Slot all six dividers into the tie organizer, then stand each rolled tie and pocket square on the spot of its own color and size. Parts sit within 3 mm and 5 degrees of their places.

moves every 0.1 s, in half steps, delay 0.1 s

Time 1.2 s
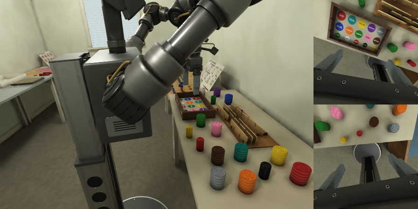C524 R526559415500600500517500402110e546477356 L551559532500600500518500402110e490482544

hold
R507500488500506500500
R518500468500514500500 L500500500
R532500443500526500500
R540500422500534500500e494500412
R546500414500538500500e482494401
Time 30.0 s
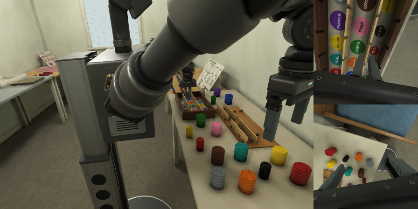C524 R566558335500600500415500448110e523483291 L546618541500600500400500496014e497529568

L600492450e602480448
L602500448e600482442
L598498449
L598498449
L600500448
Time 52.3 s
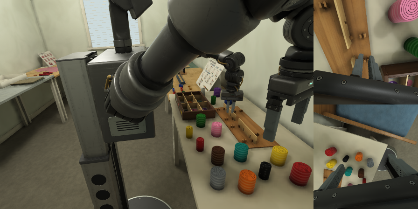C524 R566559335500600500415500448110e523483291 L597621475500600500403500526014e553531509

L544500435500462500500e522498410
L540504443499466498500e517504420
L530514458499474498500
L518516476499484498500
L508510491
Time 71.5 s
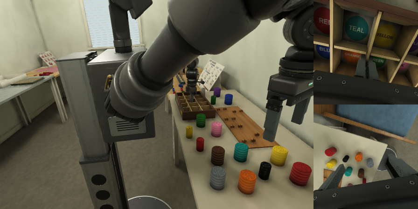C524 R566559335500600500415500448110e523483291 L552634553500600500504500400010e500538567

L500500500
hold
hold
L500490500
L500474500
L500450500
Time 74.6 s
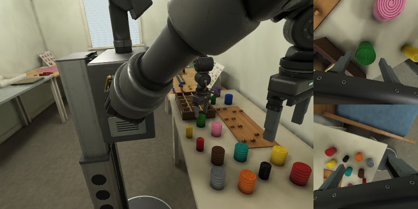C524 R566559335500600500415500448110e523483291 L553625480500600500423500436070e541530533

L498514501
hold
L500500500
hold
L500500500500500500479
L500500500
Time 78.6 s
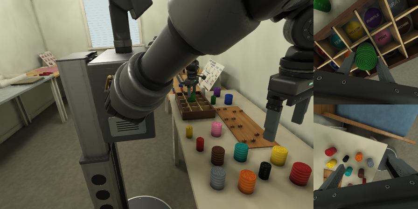C524 R566559335500600500415500448110e523483291 L550621544500600500433500426053e499530567

L498522501e504506499
L500510500500500500510e502496499
hold
hold
hold
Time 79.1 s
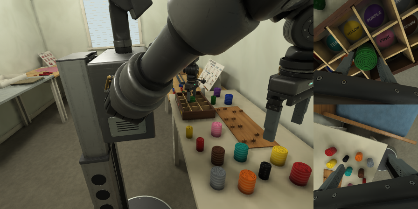C524 R566559335500600500415500448110e523483291 L550625544500600500433500426063e500531567

L500500500
L500500500
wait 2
L500476500
L501450496
L504436476501502498500
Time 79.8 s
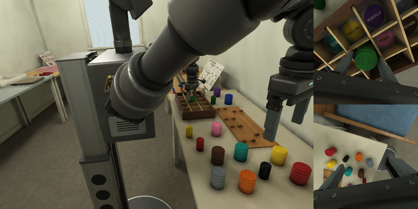C524 R566559335500600500415500448110e523483291 L550622545500600500433500426063e499529567

L508438448502504499500
L516460418500508500500
L522486396501510502507e570478461
L523500385499510502500e580480452
L525500383498508501500e582482445
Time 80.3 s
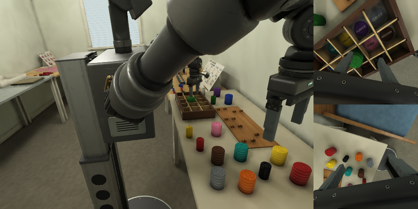C524 R566558335500600500415500448110e523483291 L554612526500600501429501430070e511523560

L523500383498508501500e582486439
L521500384500510500500
L521500384500510500500
L523500385499510498500
L523500383498508501500e571494415
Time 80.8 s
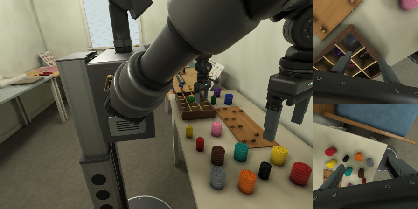C524 R566559335500600500415500448110e523483291 L560612496500600501423500436070e532520542

L523500383498508501500e567492408
L523498383498510501500e562494403
L523500385500510500500e557498400
L523502385499510498500e550502398
L520506394499508498500e541508403
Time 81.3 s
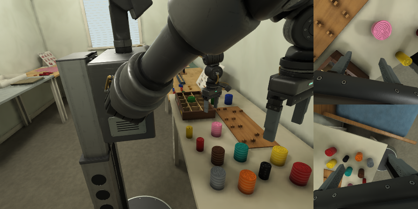C524 R566558335500600500415500448110e523483291 L566612466500600500418500442070e548519516

L513524428500506500500e529520433
L507540465498504501500e517530466
L502532493
L501514502499502498500
hold
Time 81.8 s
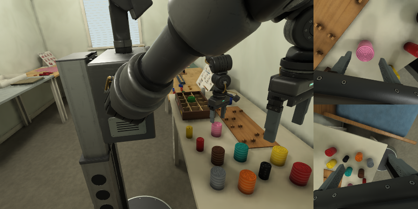C524 R566559335500600500415500448110e523483291 L568618453500600500416500446070e553524507

hold
hold
L501516502
L499534502
L499544502
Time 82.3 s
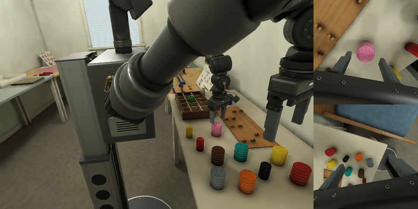C524 R566559335500600500415500448110e523483291 L568621454500600500416501446070e553527506

L500540500
L499528498
L500514500
hold
hold
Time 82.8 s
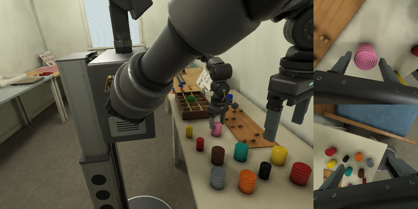C524 R566559335500600500415500448110e523483291 L568628454500600500416500446070e554531506

L500500500500500500479
hold
hold
hold
hold
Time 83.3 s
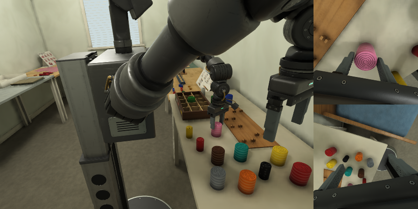C524 R566559335500600500415500448110e523483291 L568628453500600500416500446053e554531506

hold
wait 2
L498478501
L497452505
L495426518
L492416536499500502500e475436543
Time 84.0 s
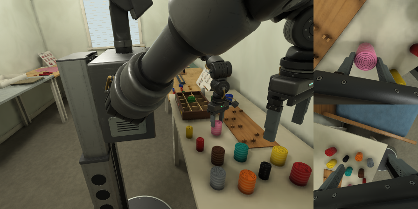C524 R566559335500600500415500448110e523483291 L568622454501600500416501446053e552525508

L485424563e464442564
L480440583e454440573
L478462598e446448580
L476476605e443464583
L474488605
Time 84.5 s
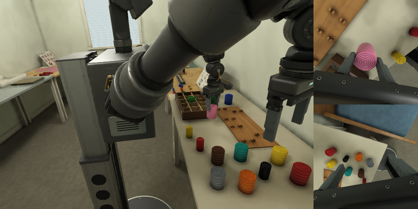C524 R566559335500600500415500448110e523483291 L564606473500600500416499446053e540512527

L475492607
L476498605
L477500607
L476500605e429506570
L474500605e424506568
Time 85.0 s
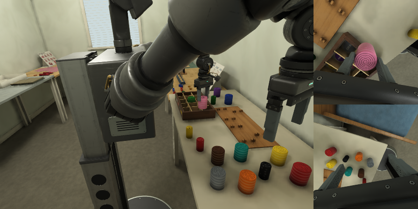C524 R566559335500600500415500448110e523483291 L557605501499600499416499446053e523514549

L476500605e424510561
L477500600
L481500580
L486500558
L492498529
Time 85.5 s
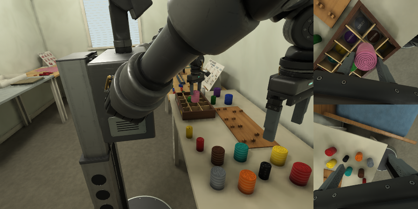C524 R566558335500600500415500448110e523483291 L551605525499600499416499446053e506517561

L498498509
hold
hold
L500500500
L498512501
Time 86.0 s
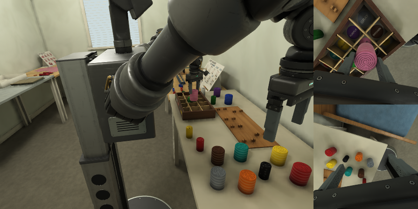C524 R566559335500600500415500448110e523483291 L551605527499600500416499446053e505517562

L500532500
L500556500
L502574499501500498500
L500576500e518534497
L500560500e514532498
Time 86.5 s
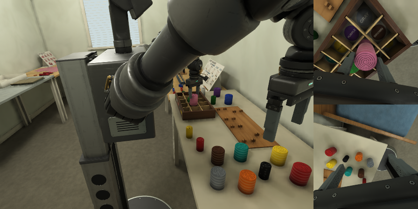C524 R566559335500600500415500448110e523483291 L551618527500600500416500446053e509524562

L500540500e508530500
L498520501e499524504
L498508501500498500510e499514502
L500502500500498500509
hold
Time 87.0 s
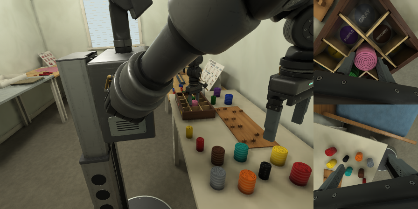C524 R566559335500600500415500448110e523483291 L551625527500600500416500446061e509529562

hold
hold
hold
L500474500
L499450496498502501500
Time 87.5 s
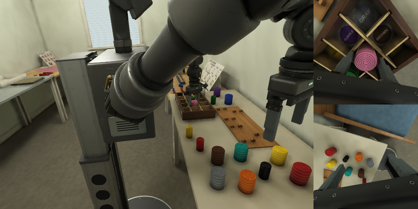C524 R566559335500600500415500448110e523483291 L551624527500600500416500446062e509528562

L493436477498506501500
L486440450500510500500
L479462421502514499500
L473486399501518502490e555474459
L470498388501520502500
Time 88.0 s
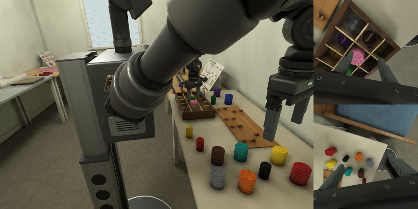C524 R566559335500600500415500448110e523483291 L547612512500600500411500454062e514521558

L470500388500522500500
L469500384498522501500
L469500386498522501500
L469500386498522501500
L469500386498522501500e579486392
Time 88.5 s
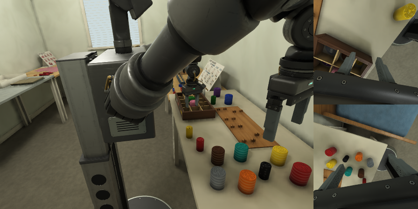C524 R566558335500600500415500448110e523483291 L539612483501600500404501473052e535518538

L470500388499520502500e573486377
L470502388501520502500e568490368
L471508392500522500500e558502369
L473514399498522501500e544512379
L482530437498516501500
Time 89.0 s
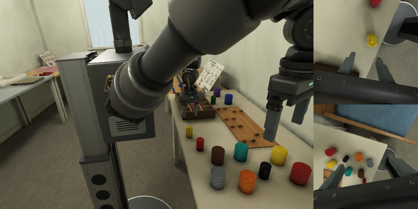C524 R566559335500600500415500448110e523483291 L532614455500600501400500491052e552517505

L490542474498510501500
L499534496
hold
hold
hold
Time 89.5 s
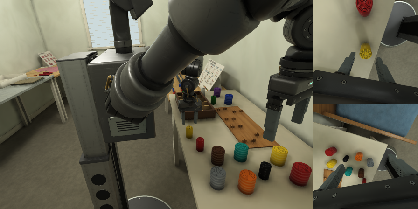C524 R566558335500600500415500448110e523483291 L531620452500600500400500495052e554523501

hold
hold
L501516504
L499532504
L499540502
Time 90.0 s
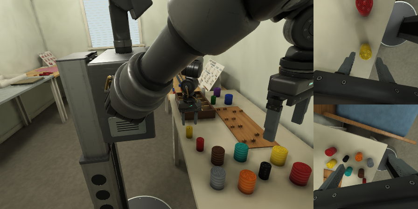C524 R566559335500600500415500448110e523483291 L531623452500600500400500496052e555526501

L500536500
L500526500
L500512500
L499504498
hold
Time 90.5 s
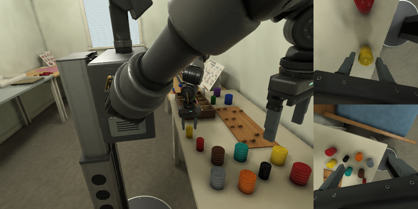C524 R566559335500600500415500448110e523483291 L531628452500600500400500496052e555532500

L500500500
L500500500500500500479
hold
hold
hold
hold
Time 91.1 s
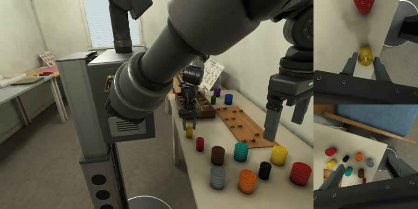C524 R566559335500600500415500448110e523483291 L531629452500600500400500496035e555532500

hold
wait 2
L499478502
L500454508
L503436532
L504432559502500499500e468428570
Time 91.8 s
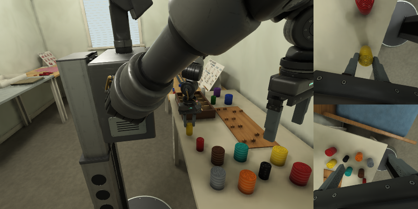C524 R566559335500600500415500448110e523483291 L531621454500600500400500496035e553525504

L508444585e453440599
L510462601e440446611
L511480609e429456616
L511488609e423474616
L511494609e417498615
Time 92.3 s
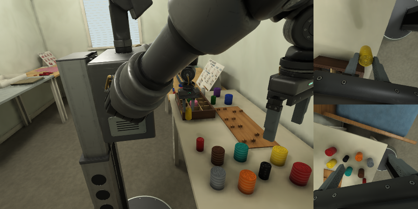C524 R566559335500600500415500448110e523483291 L534612479500600500400500496035e537512532

L511498609e412514613
L511500609e408516601
L509500605e408516587
L507500583
L506500559
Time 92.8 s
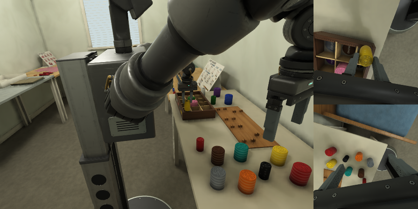C524 R566559335500600500415500448110e523483291 L536611506500600500400500495035e515516556

L504500530
hold
L500498500
hold
hold
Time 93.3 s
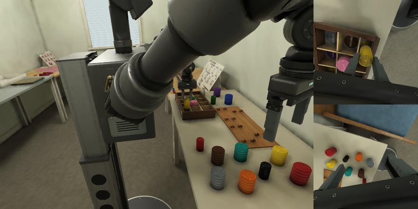C524 R566559335500600500415500448110e523483291 L537611509500600500400500496035e511517558

L500516500
L502534499
L502548499
L500554500
L498548501
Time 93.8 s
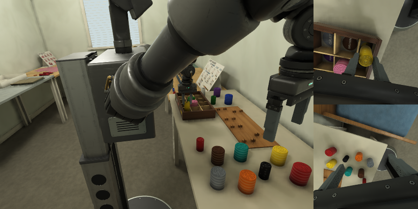C524 R566559335500600500415500448110e523483291 L537620509500600501400500496035e514523558

L498538501
L498522501e500526506
L500512500499500498510e497522505
Le495512506
hold
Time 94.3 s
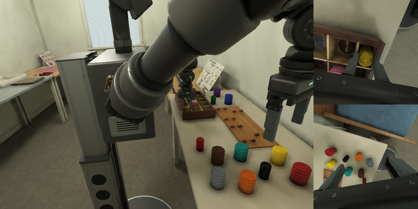C524 R566559335500600500415500448110e523483291 L537626509501600500400501496045e515529559

hold
hold
hold
L500476500
L501450498499500502500
L508434479
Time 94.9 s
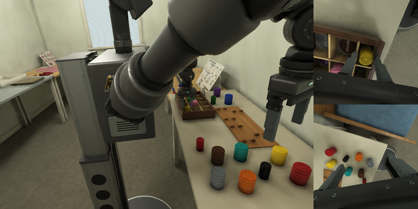C524 R566559335500600500415500448110e523483291 L537621509500600500400500496045e514526559

L516434456
L529456427
L539482405500500500525e586468417
L545500396
L546502393500500500500
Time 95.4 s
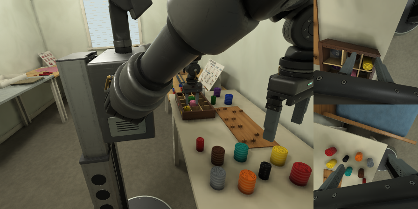C524 R566559335500600500415500448110e523483291 L545612490500600500400500495062e530517543

L542500394
L541498395
L542500394e559496400
L544500394e551496396
L545500396
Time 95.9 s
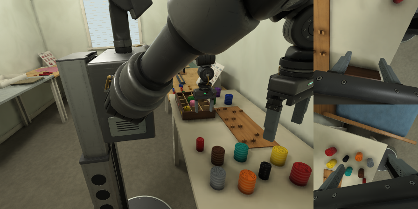C524 R566558335500600500415500448110e523483291 L556612463500600500400500496070e547516517

L543500396
L543500396
L543500396
L544498394e517502393
L542500394
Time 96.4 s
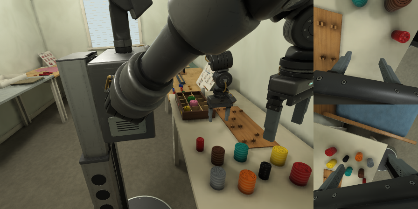C524 R566559335500600500415500448110e523483291 L568612436499600500400499495070e555518490

L542500394
L543500396
L544504398
L539510405
L527526434
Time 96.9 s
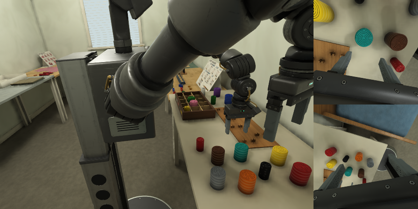C524 R566559335500600500415500448110e523483291 L579613409499600500400499496070e554522462

L515538466
L506530492
hold
hold
hold
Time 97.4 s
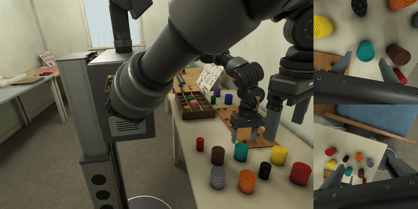C524 R566559335500600500415500448110e523483291 L581618405500600500400500496070e554527456

hold
L500518500
L501536502e501516496
L499544502e500522494
L500540500e500524492
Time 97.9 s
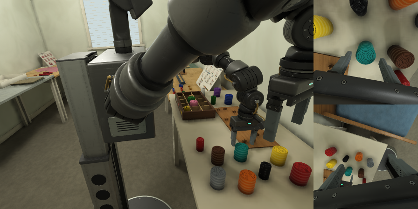C524 R566559335500600500415500448110e523483291 L581624405500600500400500496070e554529455

L500528500e500520494
L500514500e502514499
Le500504500
hold
hold
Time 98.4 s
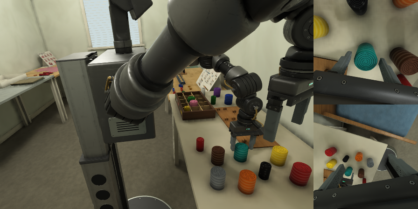C524 R566559335500600500415500448110e523484291 L581628405500600500400500496070e554533454

L500498500500500500479
hold
hold
hold
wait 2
L499476502
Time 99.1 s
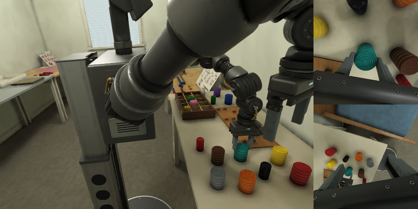C524 R566559335500600500415500448110e523484291 L581628405500600500400500496053e554532454

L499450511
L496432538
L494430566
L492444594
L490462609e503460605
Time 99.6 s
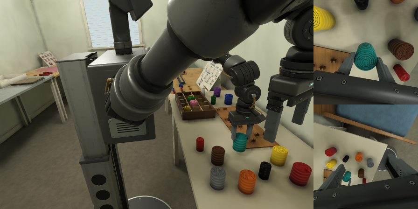C524 R566559335500600500415500448110e523484291 L580615414500600500400500496053e555521469

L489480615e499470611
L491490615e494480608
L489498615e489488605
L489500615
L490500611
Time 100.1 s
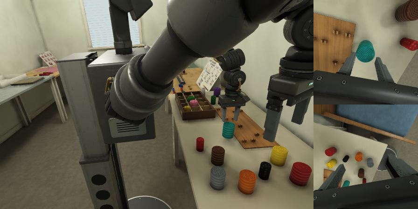C524 R566559335500600500415500448110e523484291 L577611443500600500400500496049e553516497

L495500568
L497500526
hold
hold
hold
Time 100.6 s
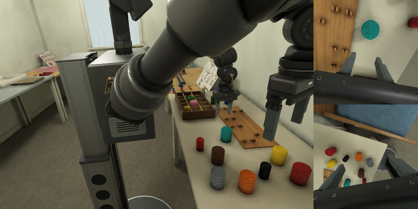C524 R566559335500600500415500448110e523484291 L576611455500600500400500496049e551516505

hold
L499504496500500500521
L501508487
L501512481
L501516475
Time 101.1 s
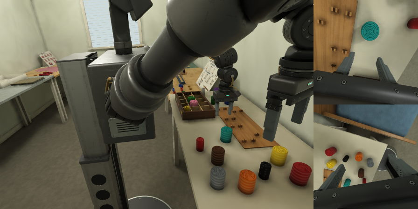C524 R566558335500600500415500448110e523484291 L576612454500600500400500496069e552517503

L500528456
L501542439
L502548441
L502548458
L501544481
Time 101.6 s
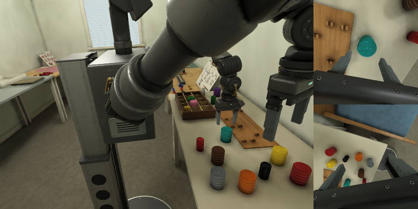C524 R566559335500600500415500448110e523484291 L577621442500600500400500496070e556525492

L499538496
L499526502
L500512500
hold
hold
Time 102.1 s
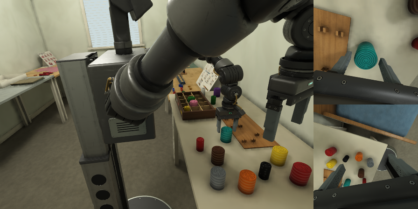C524 R566559335500600500415500448110e523484291 L577628440500600500400500496070e557530490

L500500500500500500479
hold
hold
hold
hold
